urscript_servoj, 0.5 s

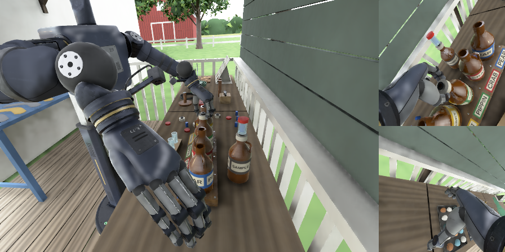R joints 91 65 -90 85 66 -63 44, 631 -441 346, 0 0 -100, 95 -30 0, 96, tips 15 -26 115, 21 120 115, 4 120 116, -13 121 113, -28 116 93. L joints 45 36 -57 118 31 -84 49, 504 97 234, 0 1 -100, -97 26 0, 37, tips 15 -21 125, 23 -72 125, 6 -73 126, -10 -40 66, -22 -39 60. Torso joints 782. Base. Camera 752 -597 583, -37 80 -48, 92 39 -6
servoj([1.5952, 1.1296, -1.5768, 1.4915, 1.1482, -1.0910, 0.7727]) # right
rq_move(0) # right
set_thumb([0.015, -0.026, 0.115]) # right
set_index([0.021, 0.120, 0.115]) # right
set_middle([0.004, 0.120, 0.116]) # right
set_ring([-0.013, 0.121, 0.113]) # right
set_little([-0.028, 0.116, 0.093]) # right
servoj([0.7923, 0.6330, -1.0024, 2.0660, 0.5411, -1.4616, 0.8589]) # left
rq_move(156) # left
set_thumb([0.015, -0.021, 0.125]) # left
set_index([0.023, -0.072, 0.125]) # left
set_middle([0.006, -0.073, 0.126]) # left
set_ring([-0.010, -0.040, 0.066]) # left
set_little([-0.022, -0.039, 0.060]) # left
set_torso([0.782])
set_base([0.000, 0.000, 0.0000])

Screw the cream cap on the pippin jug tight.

servoj([1.5948, 1.1285, -1.5769, 1.4890, 1.1487, -1.0901, 0.7715]) # right
set_little([-0.028, 0.117, 0.093]) # right
servoj([0.9141, 0.7383, -1.0325, 1.8222, 1.3211, -1.1162, -0.3158]) # left
rq_move(206) # left
set_thumb([0.018, -0.060, 0.110]) # left
set_index([0.022, -0.052, 0.120]) # left
set_middle([0.006, -0.052, 0.118]) # left
set_ring([-0.010, -0.040, 0.061]) # left
set_little([-0.020, -0.039, 0.054]) # left
set_base([0.000, 0.000, 0.0002])
